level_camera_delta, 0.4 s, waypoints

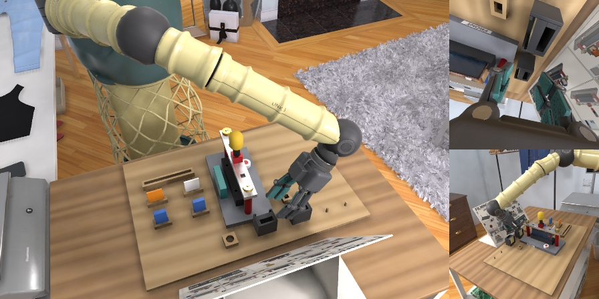R 113 773 535, -55 82 -19, 32 0 -95, 52. Base. Camera 894, -3 73 69, 100 4 0

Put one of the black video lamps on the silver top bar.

R464555488499500499500 B500500500
